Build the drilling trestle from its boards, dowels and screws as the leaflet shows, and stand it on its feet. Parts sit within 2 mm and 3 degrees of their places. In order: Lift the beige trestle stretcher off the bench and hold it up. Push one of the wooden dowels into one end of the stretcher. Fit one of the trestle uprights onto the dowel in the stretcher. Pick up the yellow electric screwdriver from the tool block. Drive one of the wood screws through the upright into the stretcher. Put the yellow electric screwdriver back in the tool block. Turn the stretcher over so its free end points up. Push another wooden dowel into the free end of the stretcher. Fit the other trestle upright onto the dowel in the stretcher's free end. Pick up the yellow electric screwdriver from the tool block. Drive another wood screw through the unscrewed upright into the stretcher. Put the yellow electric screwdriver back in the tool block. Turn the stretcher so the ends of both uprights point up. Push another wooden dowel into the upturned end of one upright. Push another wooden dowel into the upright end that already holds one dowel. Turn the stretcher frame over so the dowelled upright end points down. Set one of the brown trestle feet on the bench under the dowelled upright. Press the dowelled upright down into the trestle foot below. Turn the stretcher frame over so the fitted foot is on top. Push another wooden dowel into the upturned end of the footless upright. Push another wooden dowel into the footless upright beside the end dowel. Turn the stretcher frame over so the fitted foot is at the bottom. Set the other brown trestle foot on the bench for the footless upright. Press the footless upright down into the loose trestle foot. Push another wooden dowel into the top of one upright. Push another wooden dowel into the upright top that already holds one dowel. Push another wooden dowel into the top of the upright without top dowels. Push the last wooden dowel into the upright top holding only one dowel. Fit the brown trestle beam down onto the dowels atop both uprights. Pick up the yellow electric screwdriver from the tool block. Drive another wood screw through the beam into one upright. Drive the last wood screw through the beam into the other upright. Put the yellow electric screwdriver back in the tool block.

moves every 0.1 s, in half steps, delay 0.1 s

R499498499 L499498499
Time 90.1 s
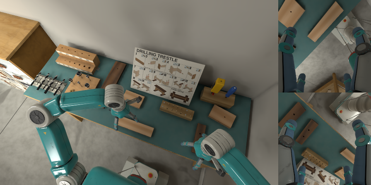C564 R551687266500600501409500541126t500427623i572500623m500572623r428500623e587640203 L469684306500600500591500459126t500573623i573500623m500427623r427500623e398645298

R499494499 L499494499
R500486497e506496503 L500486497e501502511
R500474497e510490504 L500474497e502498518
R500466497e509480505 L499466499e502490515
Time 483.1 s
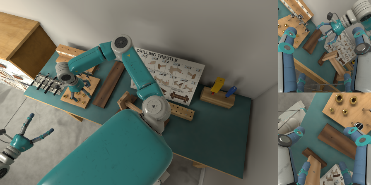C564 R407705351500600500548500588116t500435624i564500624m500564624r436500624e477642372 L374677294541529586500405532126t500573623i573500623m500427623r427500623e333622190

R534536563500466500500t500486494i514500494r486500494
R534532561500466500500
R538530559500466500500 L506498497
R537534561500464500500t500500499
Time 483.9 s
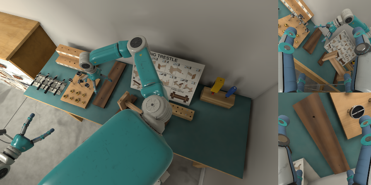C564 R421721379500600500497500600126t500418617i582500618m500582618r418500618e492650377 L374677295541529587499405532126t500573623i573500623m500427623r427500623e333623190

R526528545501472501500
R523532540500472500500
R517538532500472500500
R512544519500474500500
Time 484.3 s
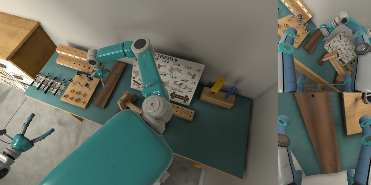C564 R426729388500600500476500597126t500418617i582500618m500582618r418500618e495654377 L374677295541529587500405532126t500573623i573500623m500427623r427500623e333623190

R508544510500476500500
R503532503500482500500
R500520500500488500500
R501508499
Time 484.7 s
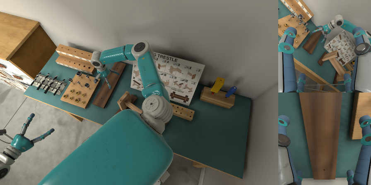C564 R428737391500600500461500592126t500418617i582500618m500582618r418500618e494659376 L374677295541529587500405532126t500573623i573500623m500427623r427500623e333623190

hold
hold
R504508498
R507522498501502501500
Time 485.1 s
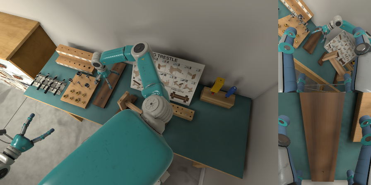C564 R428738391500600500460500592126t500418617i582500618m500582618r418500618e494659376 L374677295541529587500405532126t500573623i573500623m500427623r427500623e333623190

R508538500
R508548500
R507546498
R504538498500502500500
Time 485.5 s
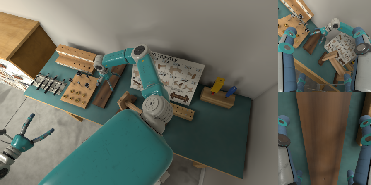C564 R429748391500600500461500592126t500418617i582500618m500582618r418500618e493665375 L374677295541529587500405532126t500573623i573500623m500427623r427500623e333623190

R501526499
R500514500
R500506500
hold
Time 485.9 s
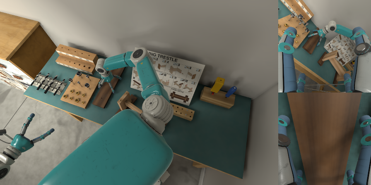C564 R429753391500600500461500592126t500418617i582500618m500582618r418500618e492667374 L374677295541529587500405532126t500573623i573500623m500427623r427500623e333623190

hold
R501496499
Rt500503503i495500503m500496503r504500503
Rt500504503m500495503r505500503
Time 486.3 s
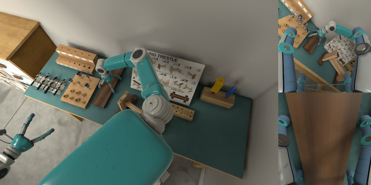C564 R429754391500600500461500592126t500418617i582500618m500582618r418500618e492667374 L374677295541529587500405532126t500573623i573500623m500427623r427500623e333623190

Rt500505503i495500503m500495503r506500503
Rt500505503i495500503m500494504r507500504
Rt500504502i495500503m500495503
Ri495500502m500494502r504500502
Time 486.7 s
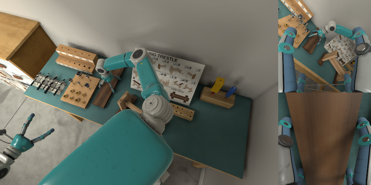C564 R429754391500600500461500592126t500423621i576500621m500577621r424500622e492667374 L374677295541529587500405532126t500573623i573500623m500427623r427500623e333623190

Rt500503501i495500501m500492501r506500501
Rt500503502i495500501m500499501r506500501
Rt500503501i499500501m500502500r499500500
Rt500509503i484500505m500482505r516500505
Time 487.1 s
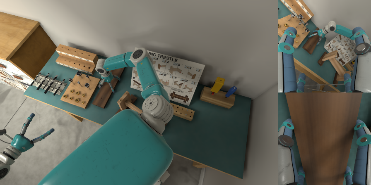C564 R429754391500600500461500592126t500426622i572500623m500572622r428500623e492667374 L374677295541529587500405532126t500573623i573500623m500427623r427500623e333623190

Rt500530505i451500503m500446502r549500503
Rt500550501i423500486m500421485r577500487
Rt500556497i419500478m500419477r582500478
Ri421500478
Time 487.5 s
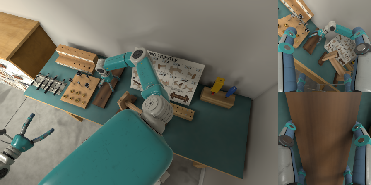C564 R429753391500600500461500592124t500430624i567500624m500567624r431500624e492667374 L374677295541529586500405532126t500573623i573500623m500427623r427500623e333623190

Rr581500479
R501492499
R501486499500500500500
R501470499
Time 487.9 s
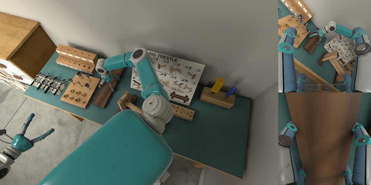C564 R430753391500600500461500592123t500430623i566500624m500567624r432500624e493667374 L374677295541529586500405532126t500573623i573500623m500427623r427500623e333623191

R500452497
R497430492
R495416487
R494404483
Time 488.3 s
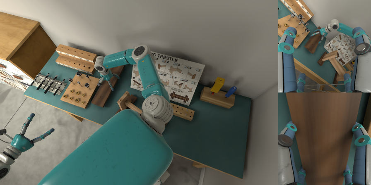C564 R429742390500600500461500592123t500430623i567500624m500567624r432500624e495660376 L374677295541529586500405532126t500573623i573500623m500427623r427500623e333623191

R493398478e509442508
R492394476e509440505
R493394475e507444504
R493396478e504450501
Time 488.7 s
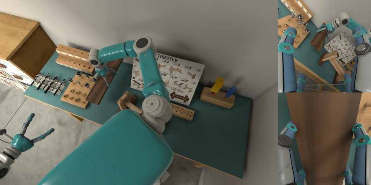C564 R427721385499600500461499592123t500430623i567500624m500567624r432500624e497647377 L374677295541529586500405532126t500573623i573500623m500427623r427500623e333622191

R492396476e501450499
R492394476
R493396475
R493404478t500555497m499421477r581500478
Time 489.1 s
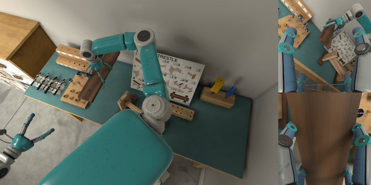C564 R426702381500600500461500592123t500430623i567500624m500567624r432500624e498639377 L374678295541529586500405532126t500573623i573500623m500427623r427500623e333623191

R495418482
R498442487m499421477
R500464492m499421477
R500480494m499421477
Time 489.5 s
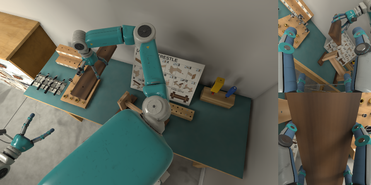C564 R424685377500600500461500592123t500430623i567500624m500567624r432500624e497631376 L374677295541529586500405532126t500573623i573500623m500427623r427500623e333623191

Rm498421477
Rm498421477
Rm498421477
Rm498421477 B499500499
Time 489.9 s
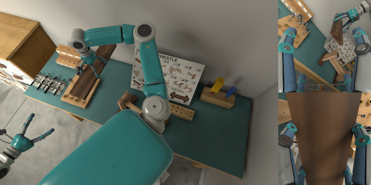C564 R424683377500600500461500592123t500430623i567500624m500567624r432500624e497631376 L374677295541529586500405532126t500573623i573500623m500427623r427500623e333623191

Rm498421477 B492500491
Rm498421478 B478501477
Rm498421478 L508494494 B464500465
R512488490m498421478 B454499458
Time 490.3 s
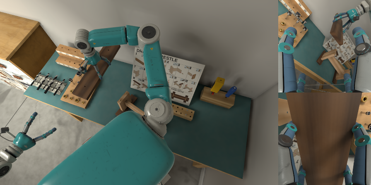C564 R435684374500600500467500594123t500430623i567500624m500567624r432500624e512631366 L380678296547529584501405532126t500573623i573500623m500427623r427500623e335623192

R507490493m498421478 B447498444
Rm498421478 L500498500 B445498434
Ri422500479m498421478 B447497429
R501496501m498421478 B454496434
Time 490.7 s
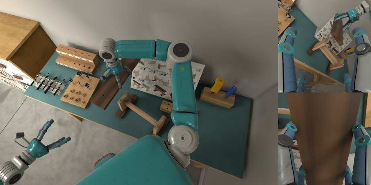C564 R463683359500600500478500597123t500430623i567500624m500567624r432500624e534631346 L399677287555529578505405531126t500573623i573500623m500427623r427500623e340623192

Rm498421478 B465494442
Rm498421478 B480494450
Rm498421478
R499500510m498421478
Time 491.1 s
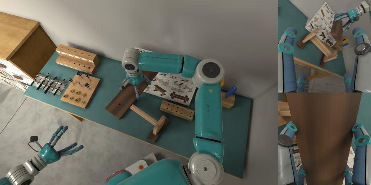C564 R488683346500600501490499600123t500430623i567500624m500567624r432500624e558631324 L416677283565529571509405530126t500573623i573500623m500427623r427500623e345623198

Rm497421478
R494490489m497421478 L494496489
Rm497421478
Rm497421478
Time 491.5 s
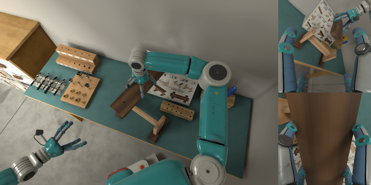C564 R490683346500600500492500600123t500430623i567500624m500567624r432500624e559631323 L417677284566529569510405530126t500573623i573500623m500427623r427500623e345623199

Rm497421478
R497496500m497421478
Rm497421478
Rm497421478r582500478
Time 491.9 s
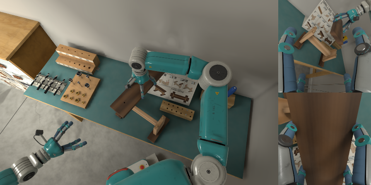C564 R490684347500600500492500600123t500430623i567500624m500567624r432500624e559631323 L417677285566529569509405530126t500573623i573500623m500427623r427500623e345623199

R503494497500502500500m497421478 L501498499 B500500500
R498496496500506500500m497421478 L497500503504498498500
R500500492500512500500m497421478 L493502505511496497500
R499504486500520500500m497421478 L492504509518496498500
